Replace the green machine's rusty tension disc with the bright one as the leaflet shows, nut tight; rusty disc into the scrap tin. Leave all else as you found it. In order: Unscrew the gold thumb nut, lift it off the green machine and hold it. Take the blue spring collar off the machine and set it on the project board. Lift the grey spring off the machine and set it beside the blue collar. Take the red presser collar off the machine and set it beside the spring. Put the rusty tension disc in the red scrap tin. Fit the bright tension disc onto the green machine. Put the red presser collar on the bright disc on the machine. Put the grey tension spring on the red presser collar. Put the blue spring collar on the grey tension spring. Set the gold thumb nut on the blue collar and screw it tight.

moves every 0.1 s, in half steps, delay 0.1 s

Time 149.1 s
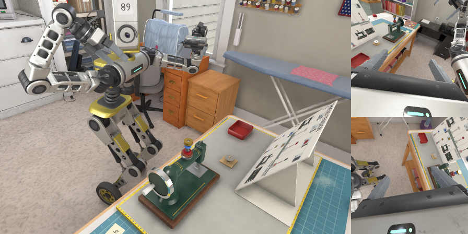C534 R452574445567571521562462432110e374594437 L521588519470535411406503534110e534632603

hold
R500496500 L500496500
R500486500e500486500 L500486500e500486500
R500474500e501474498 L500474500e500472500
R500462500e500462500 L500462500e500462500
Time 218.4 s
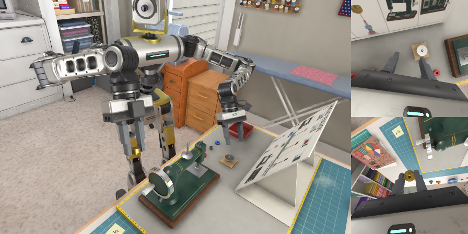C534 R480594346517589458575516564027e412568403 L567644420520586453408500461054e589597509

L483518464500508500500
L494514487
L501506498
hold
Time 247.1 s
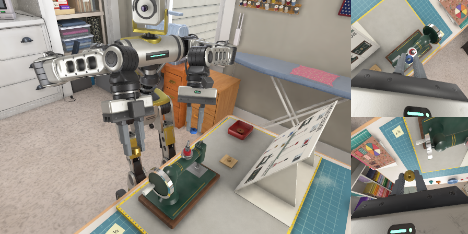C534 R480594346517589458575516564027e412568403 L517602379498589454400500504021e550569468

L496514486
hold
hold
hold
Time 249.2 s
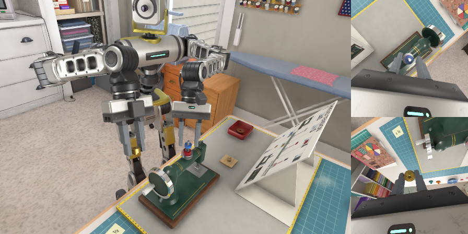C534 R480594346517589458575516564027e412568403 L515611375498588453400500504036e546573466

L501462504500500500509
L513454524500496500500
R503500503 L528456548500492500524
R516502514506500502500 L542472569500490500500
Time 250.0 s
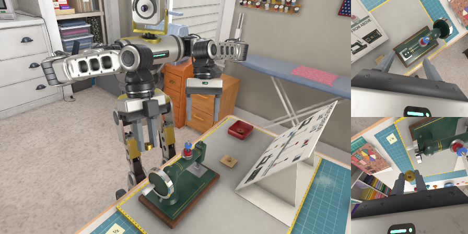C534 R489595354513594468574512566027e419567402 L528601397503588452400500493088e567568478

R577516566528500512500 L553500592500488500514
R577514566528500512500 L551498591500488500500e559498575
R575514566526500511500 L549500586502488501506e551496574
R561518557523500508500 L540500569502490501500
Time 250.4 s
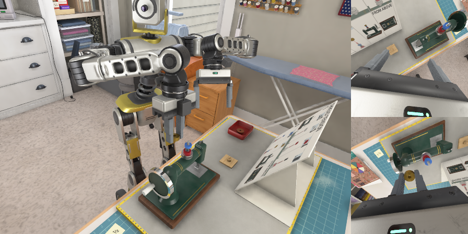C534 R506599368504599489574504568027e438566402 L540600417508587452401500484110e582568494

R545522543517500506500 L525500544500494500500
R526526522509500503500 L512500521
R512528508504500501500 L504500506502498501500
R502518501 L500502500
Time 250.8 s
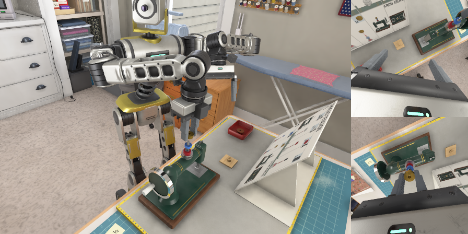C534 R515604376500600500574500568027e451567404 L545600426510587452402500480110e587568503

R500506500
hold
hold
L500500500
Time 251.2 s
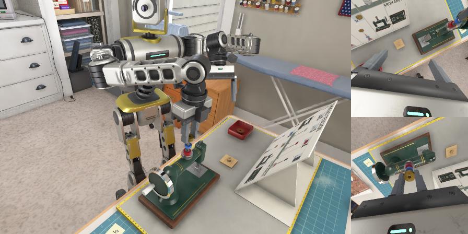C534 R515606376500600500573500568027e451568404 L545600426510588453402499479110e587568503

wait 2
R500502500
R497506501
R497510501
R498512499
R500512500
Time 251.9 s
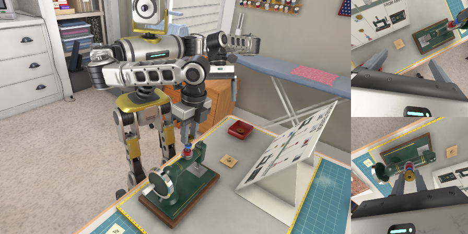C534 R515607376500600500574500568027e450569404 L544600426510588453402500479110e587568503

R500510500
R500510500
R500508500
R500500500
hold
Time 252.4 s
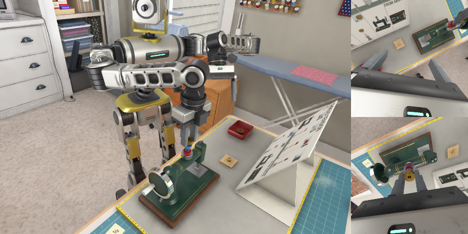C534 R515609376500600499574500568027e450570403 L544600426510587452402500479110e587568503

hold
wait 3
R499502502502550501500
R499502502502600501500
R499504502502616501500
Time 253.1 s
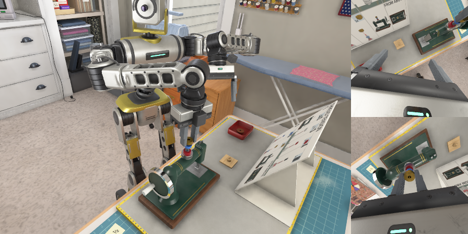C534 R515609376500600500589500546027e450570403 L544600426510588453402499479110e587568503

R499504502502616501500
R499504502502618501500
R499504502500618500500
R499504502500618500500
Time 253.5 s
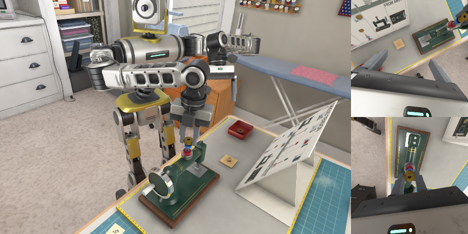C534 R515609376500600500592500460027e450570403 L544600426510587453402500479110e587568503

R499504502502618501500
R499504502502618501500
R499502502500618500500
R499502502500618500500
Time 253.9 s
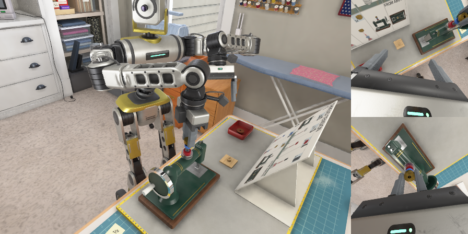C534 R515609376500600500526500403027e450569403 L544600426510588453402499479110e587568503

R499502502500618500500
R499502502500618500500
R499502502500618500500
R499502502500616500500
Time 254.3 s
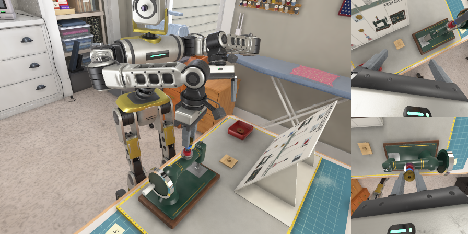C534 R515609376500600500440500420027e450569403 L544600426510588453402499479110e587568503

R499502502500616500500
R499504502500618500500
R499504502500618500500
R499504502500618500500
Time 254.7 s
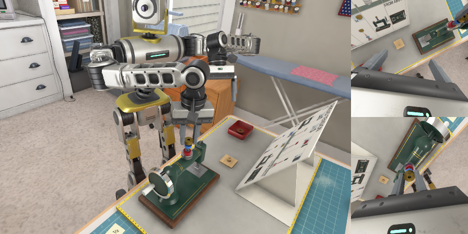C534 R515609376500600500400500496027e450569403 L544600426510588453402500479110e587568503

R499504502500618500500
R499504502500618500500
R499504502500618500500
R499504502500618500500
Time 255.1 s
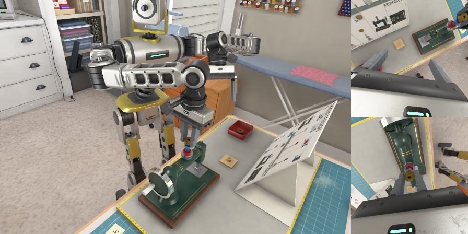C534 R515609376500600500435500576027e450569403 L544600426510588453402499479110e587568503

R499504502500610500500
R499502502500568500500
hold
R499502502500504500500
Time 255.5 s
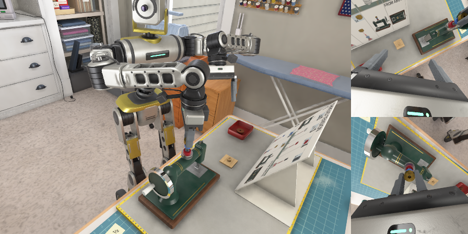C534 R515609376500600500493500600027e450569404 L544600426510588453402499479110e587568503

hold
hold
R499502502500498500510
R499500502500490500500
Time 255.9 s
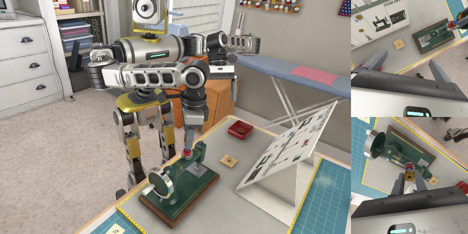C534 R515609376500600500494500600027e450569403 L544600426510588453402499479110e587568503

R500500500500448500500
R501500498500404500500
R500500500500386500500
R500500500500384500500
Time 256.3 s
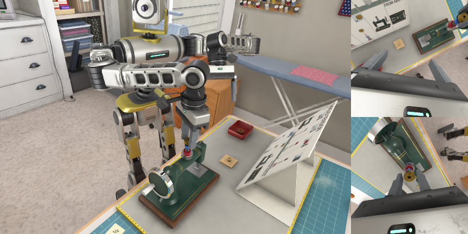C534 R515609376500600500448500585037e450569404 L544600426510588453402499479110e587568503

R500500500500382500500
R500500500500382500500
R500500500500382500500
R500500500500382500500
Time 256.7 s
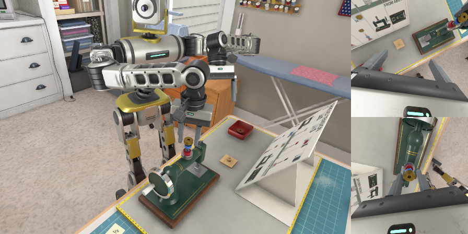C534 R515609377500600500401500512037e450569403 L544600426510587453402499479110e587568503

R500500500500382500500
R500500500501382498500
R500500500501382498500
R500500500500382500500
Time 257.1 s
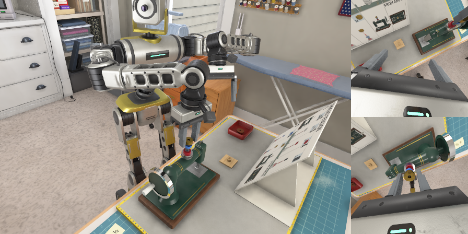C534 R515609377500600500429500430037e450570403 L544600426510587453402499479110e587568503

R500500500500382500500
R500500500500382500500
R500500500500382500500
R500500500500382500500
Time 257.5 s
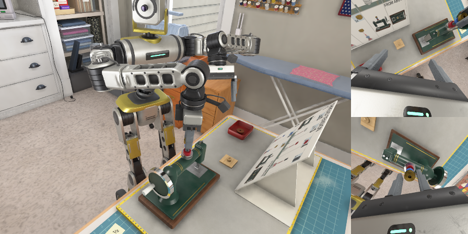C534 R515609377500600500511500401037e450570403 L544600426510588453402499479110e587568503

R500500500500382500500
R500500500500382500500
R500500500501384498500
R500500500501384498500
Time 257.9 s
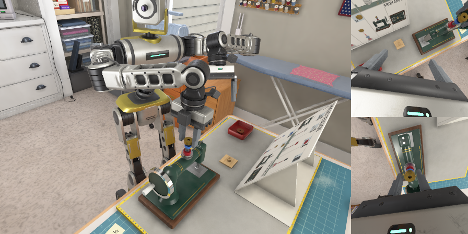C534 R515609377500600500584500446037e450570403 L544600426510587453402499479110e587568503

R500500500500382500500
R500500500500382500500
R500500500500382500500
R500500500500390500500
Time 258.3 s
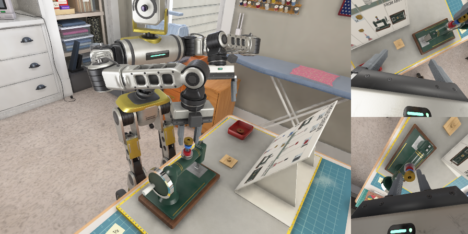C534 R515609377500600500595500532037e450570403 L544600426510587453402499479110e587568503

R500500500500432500500
R500500500500476500481
hold
hold
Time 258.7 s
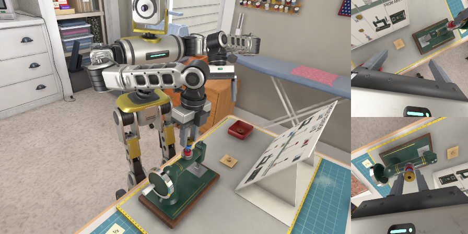C534 R515609377500600500573500568027e450570403 L544600426510587453402500479110e587568503

hold
R500500500500510500500
R500500500500550500500
R500500500500594500500
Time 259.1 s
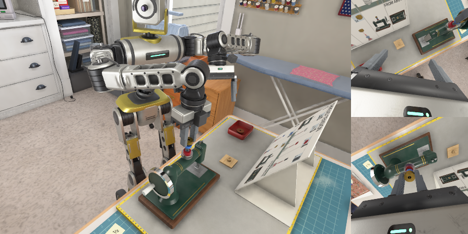C534 R515609377500600500578500562027e450570403 L544600426510588453402500479110e587568503

R500500500500614500500
R500500500500618500500
R500500500500618500500
R498500499500618500500
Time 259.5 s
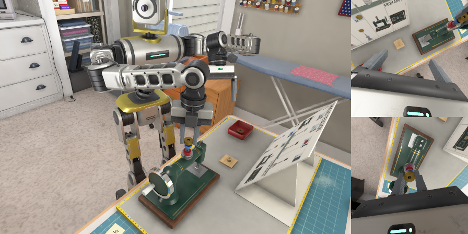C534 R515609377500600500598500482027e450570403 L544600426510588453402499479110e587568503

R498500499500618500500
R498500499499618502500
R498500499499618502500
R498500499500618500500e496494501
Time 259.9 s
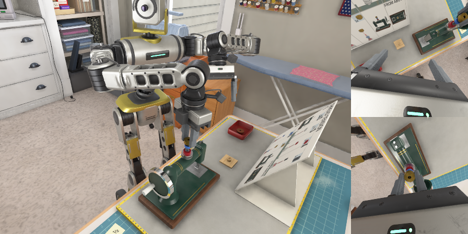C534 R515609376500600500547500412027e450570403 L545600426510588453402499479110e587568503

R497500501500618500500
R497500501502618501500
R497500501502618501500
R497500501502618501500
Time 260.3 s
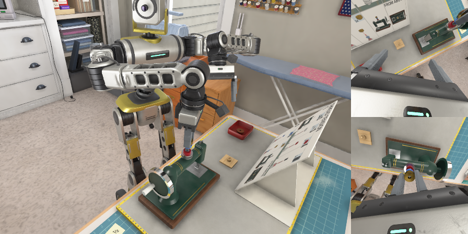C534 R515609376500600500460500408027e450570403 L545600426510588453402499479110e587568503

R497500501502618501500
R497500503502618501500
R499500504502618501500
R499500504502618501500
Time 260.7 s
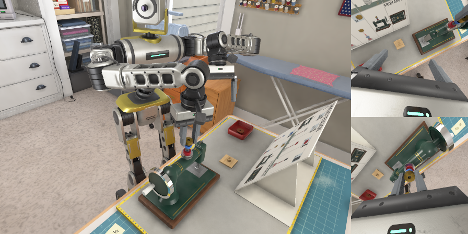C534 R515609376500600499403500474027e450569403 L545600426510588453402499479110e587568503

R499500504502618501500
R499500504502618501500
R499500502500618500500
R501500503500616500500
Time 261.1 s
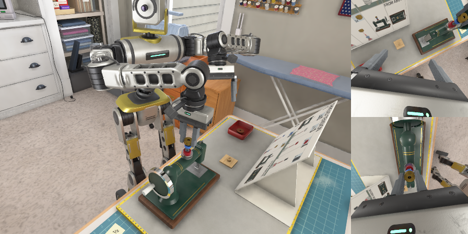C534 R515609376500600500420500560027e450569403 L544600426510588453402499479110e587568503

R501500503500618500500
R501500503500610500500
R501500503501568498500
hold
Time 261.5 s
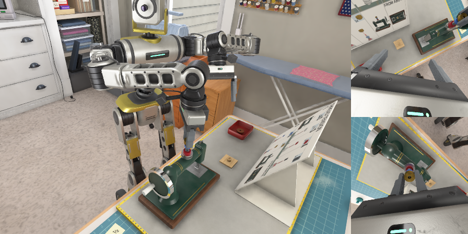C534 R515609376500600500489500599027e450569403 L544600426510588453402500479110e587568503

hold
R502500501500500500500
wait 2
R502500501500500500510
R502500501500500500509
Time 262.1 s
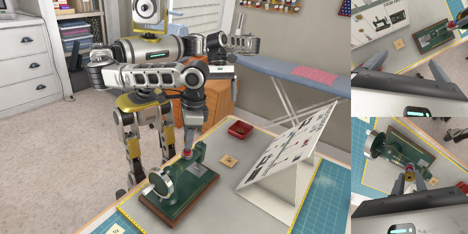C534 R515609376500600500494500600027e450569403 L544600426510588453402500479110e587568503

hold
hold
R498500499500490500500
R498500499500450500500
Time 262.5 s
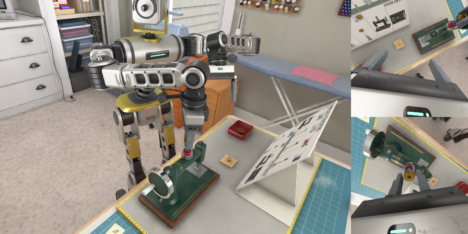C534 R515609377500600500494500600036e450569403 L544600426510587453402500479110e587568503

R500500500500406500500
R500500500500386500500
R500500500500382500500
R500500500500382500500
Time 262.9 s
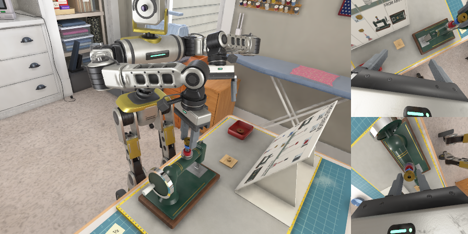C534 R515609376500600500439500579036e450569403 L544600426510587453402500479110e587568503

R500500500500382500500
R500500500500382500500
R500500500500382500500
R500500500500382500500
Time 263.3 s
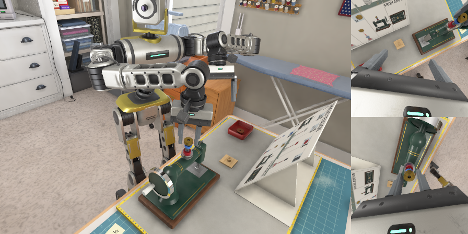C534 R515609376500600500400500501036e450570403 L544600426510587453402500479110e587568503

R500500500500382500500
R500500500501382498500
R500500500501382498500
R500500500500382500500
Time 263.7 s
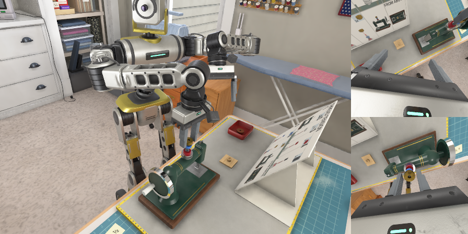C534 R515609376500600500437500422036e450570403 L544600426510587453402499479110e587568503

R500500500500382500500
R500500500500384500500
R500500500500384500500
R500500500500382500500
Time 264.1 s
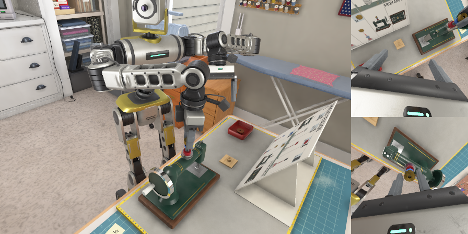C534 R515609376500600500521500402036e450570403 L544600426510587453402499479110e587568503

R500500500500382500500
R500500500500382500500
R500500500501382498500
R500500500501382498500
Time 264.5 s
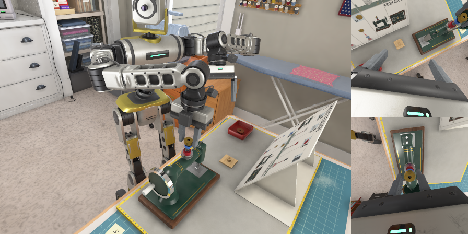C534 R515609377500600500590500456036e450570403 L544600426510587453402499479110e587568503

R500500500500382500500
R500500500500382500500
R500500500500390500500
R500500500500432500500
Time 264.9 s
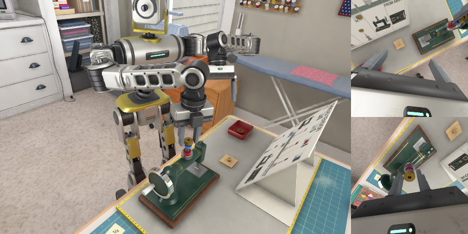C534 R515609377500600500590500543036e450571403 L544600426510587453402499479110e587568503

R500500500500478500482
hold
R500500500500500500500
hold
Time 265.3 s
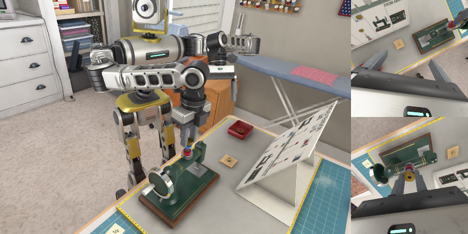C534 R515609377500600500574500568027e450571403 L544600426510587453402500479110e587568503

R500500500500508500500
R500500500500550500500
R500500500500594500500
R500500500500614500500
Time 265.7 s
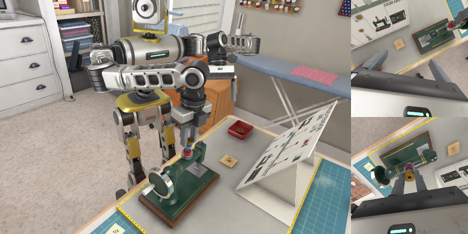C534 R515609377500600500583500555027e450571403 L544600426510588453402500479110e587568503

R500500500500618500500
R500500500500618500500
R500500500500618500500
R498500499500618500500
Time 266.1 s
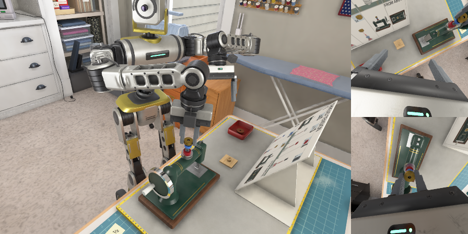C534 R515609377500600500596500471027e450571403 L544600426510588453402499479110e587568503

R498500499500618500500
R498500499502618501500
R498500499502618501500
R497500501502618501500e500492500
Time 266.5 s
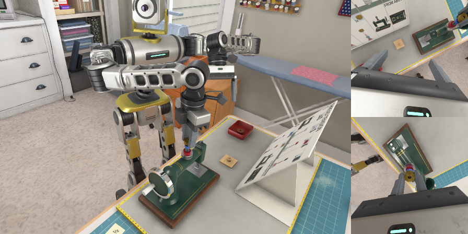C534 R515609376501600500537500407027e450571403 L545600426510588453402499479110e587568503

R497500501502618501500
R497500501502618501500
R497500501502618501500
R497500501502618501500
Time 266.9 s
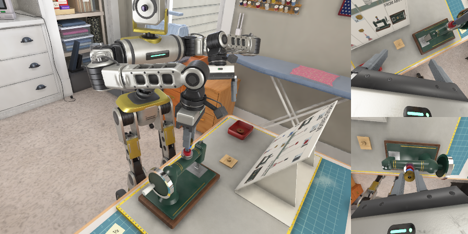C534 R515609376501600499450500413027e450569403 L545600426510588453402499479110e587568503

R499500502502618501500
R499500502502618501500
R499500502502618501500
R499500502500618500500
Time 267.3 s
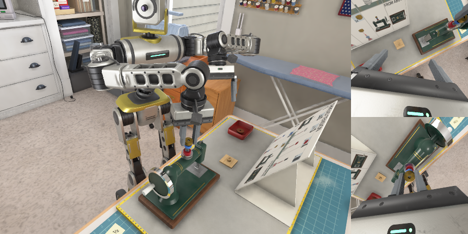C534 R515609376500600500401500485027e450569403 L544600426510588453402500479110e587568503

R499500502500618500500
R499500502500618500500
R499500502500618500500
R499500502500618500500
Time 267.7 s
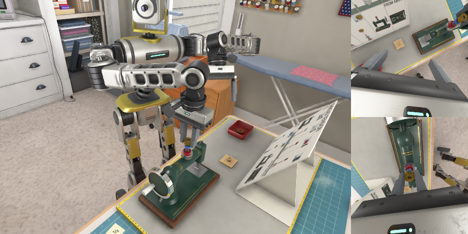C534 R515609376500600500427500568027e450569403 L544600426510588453402500479110e587568503

R499500502500610500500
R501500503500568500500
hold
R502500501500504500500
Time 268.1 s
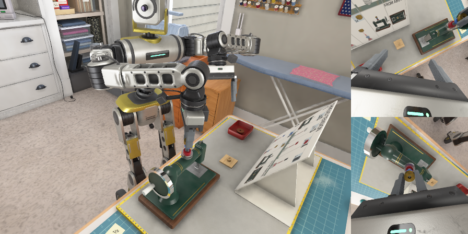C534 R515610376500600500492500600027e450569403 L544600426510588453402500479110e587568503

hold
hold
R500500500501498498510
hold
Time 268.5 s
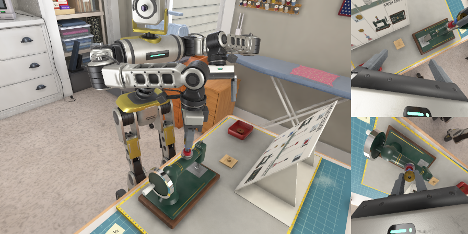C534 R515610376500600500494500600027e450569404 L544600426510588453402500479110e587568503

R500500500500500500500
hold
R500500500500492500500
R500500500500450500500
